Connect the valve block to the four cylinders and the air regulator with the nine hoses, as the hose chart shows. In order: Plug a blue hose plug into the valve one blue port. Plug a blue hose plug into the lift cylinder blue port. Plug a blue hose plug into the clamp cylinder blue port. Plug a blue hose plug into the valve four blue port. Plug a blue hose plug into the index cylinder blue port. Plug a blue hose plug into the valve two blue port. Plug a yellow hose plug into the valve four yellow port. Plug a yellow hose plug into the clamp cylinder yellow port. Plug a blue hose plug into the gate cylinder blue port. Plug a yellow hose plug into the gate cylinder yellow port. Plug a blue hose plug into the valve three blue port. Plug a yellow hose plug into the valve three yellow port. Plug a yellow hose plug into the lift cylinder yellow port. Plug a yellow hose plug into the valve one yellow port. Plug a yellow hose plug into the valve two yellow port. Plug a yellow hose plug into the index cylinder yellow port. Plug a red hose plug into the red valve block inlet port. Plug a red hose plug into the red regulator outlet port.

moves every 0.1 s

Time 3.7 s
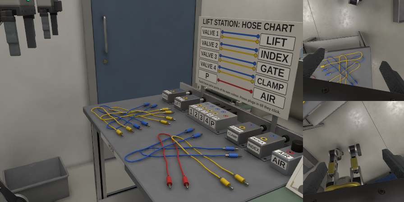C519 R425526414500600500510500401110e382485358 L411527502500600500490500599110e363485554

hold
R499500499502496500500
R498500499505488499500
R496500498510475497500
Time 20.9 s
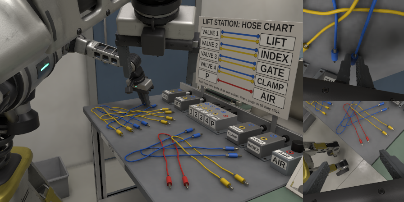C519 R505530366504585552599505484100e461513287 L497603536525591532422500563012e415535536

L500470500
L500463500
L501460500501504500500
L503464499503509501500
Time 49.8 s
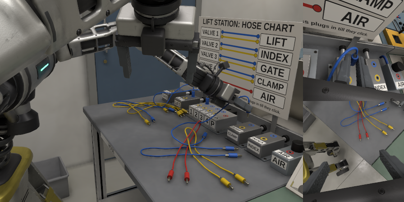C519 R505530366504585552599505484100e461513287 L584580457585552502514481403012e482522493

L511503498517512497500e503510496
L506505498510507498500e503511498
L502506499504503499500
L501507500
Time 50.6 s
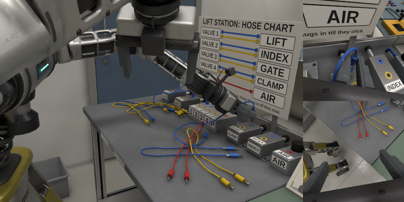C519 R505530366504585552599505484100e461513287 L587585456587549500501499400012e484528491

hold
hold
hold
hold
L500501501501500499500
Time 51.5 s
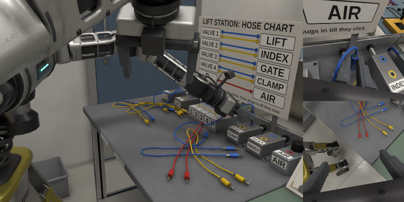C519 R505530366504585552599505484100e461513287 L587587457587548501501500400012e484530491

L500505500
L500506500
L500507500
L500508500
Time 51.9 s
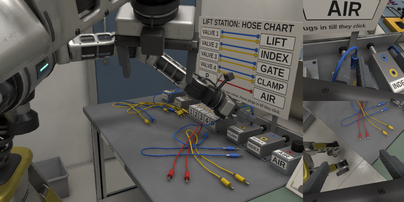C519 R505530366504585552599505484100e461513287 L587589456588548501501500400012e484531491

L500510500
L500511500500500502500
L500510500
L499512500500500503500
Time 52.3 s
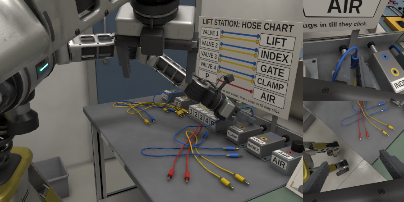C519 R505530366504585552599505484100e461513287 L587590456588548501501500400012e484532491

L499514501
L499516500500500503500
L498518501500500504500
L498520500
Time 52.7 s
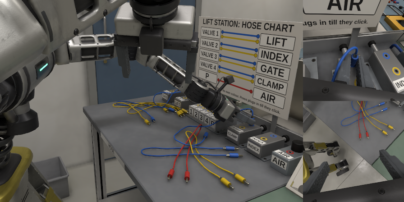C519 R505530366504585552599505484100e461513287 L587592456587548501501500400012e484533490

L498518500500500504500
L497520500
L497523500500500505500
L497525500
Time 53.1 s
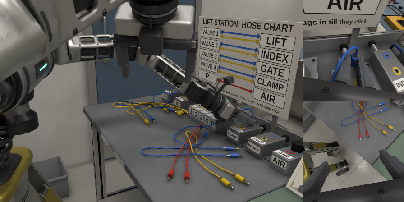C519 R504530366504585552599505484100e461513287 L587592456588548501502500400012e484534490

L502502501500500500500
hold
L502502500500500501500
hold
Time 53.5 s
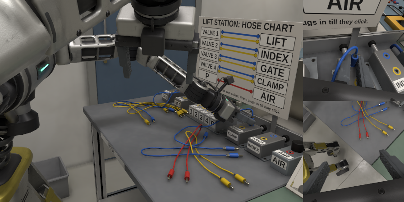C519 R505530366504585552599505484100e461513287 L587592456588548501501500400012e484534491

hold
hold
L501501500
hold
hold
hold
L500500500
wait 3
L500500500500500500510
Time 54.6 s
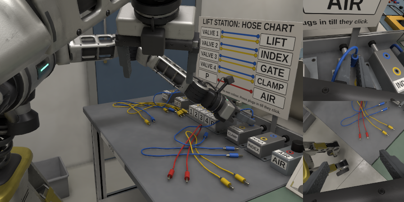C519 R505530366504585552599505484100e461513287 L587592456588548501502500400012e484533491

L500500500500500500509
hold
hold
L499500500
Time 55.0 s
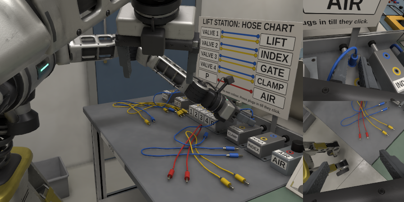C519 R505530366504585552599505484100e461513287 L587592456588548501502500400021e484533491

L495498500
L490493501
L482485500
L476477500
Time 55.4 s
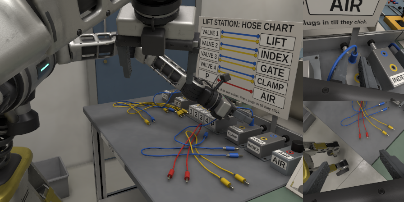C519 R505530366504585552599505484100e461513287 L582589456588548502502500400021e482530495

L474468500
L476465500
L484471499498499501500
L492480499496497501500
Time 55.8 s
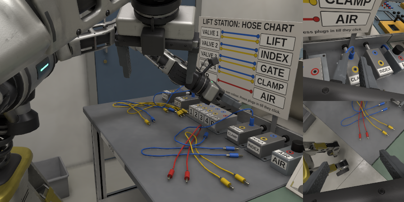C519 R505530366504585552599505484100e461513287 L573575456588548501502499400021e477521502

L496490500491493502500
L496498500485489503509
L495501500478483504500
L493502500473477505500
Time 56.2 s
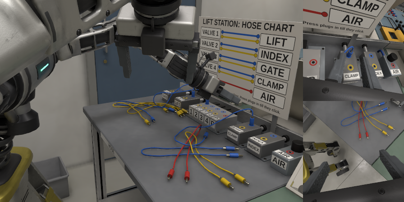C519 R505530366504585552599505484100e461513287 L571573456585553505519478404030e476521503

L492502500468471505500e503506497
L491502500465467505500
L491501500464465504500
L490502500465463503500
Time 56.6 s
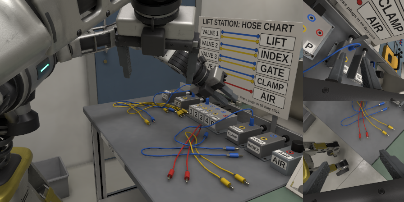C519 R505530366504585552599505484100e461513287 L567573456576563514558441444030e478525502

L490503500466461501500
L490502500467459500500e506508492
L490502500469458499500e506506491
L490501499471457498500e506507490
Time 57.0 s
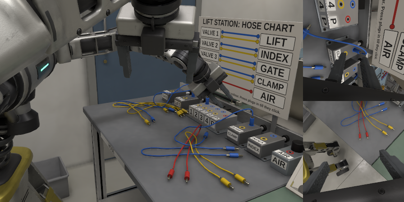C519 R505530366504585552599505484100e461513287 L563574456565573523571431518030e480529499

L490502499472456497500e507508488
L490502500474455496500
L490501500476455495500
L489501500477454494500
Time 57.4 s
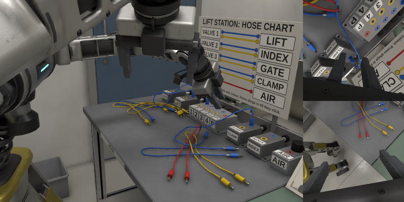C519 R505530366504585552599505484100e461513287 L558575456551580531533448579030e483532493

L489501500479452492500
L490501499481452491500e507505485
L490501499484452491500e506503485
L489500500486452490500
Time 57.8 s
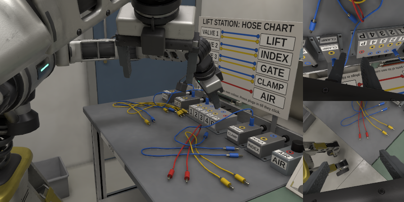C519 R505530366504585552599505484100e461513287 L554575456536585539465473590030e485535488

R500500500 L489500500488454490500
L491500500490457490500
L493501500493464491500e503498490
L494503499495472493500e502490494
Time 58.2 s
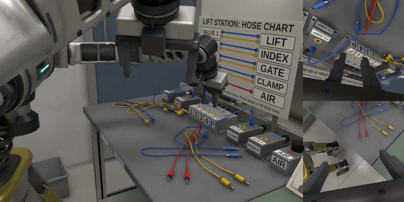C519 R505530366504585552599505484100e461513287 L550575456522587544416494554030e487537482

L495512500497481495500e501493498
L497524500498488497500e500506499
L499534500499494499500e500516498
L500537500500498499500e500518498
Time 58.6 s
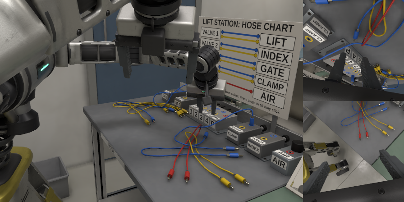C519 R505530366504585552599505484100e461513287 L548584456517588545407500536030e487538481

L500533500
L500524500
L500512500
hold
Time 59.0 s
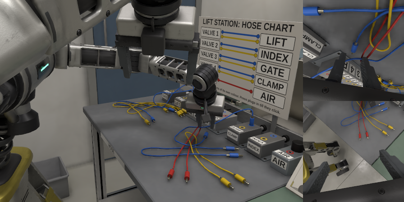C519 R505530366504585552599505484100e461513287 L548595456517587546407500536030e487544481

L500500500
hold
hold
hold
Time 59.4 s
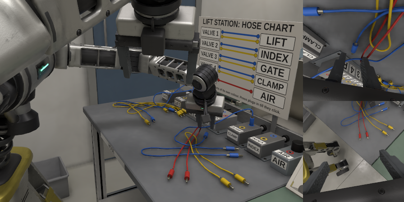C519 R505530366504585552599505484100e461513287 L548595456517587546407500536030e487544481

hold
hold
hold
hold
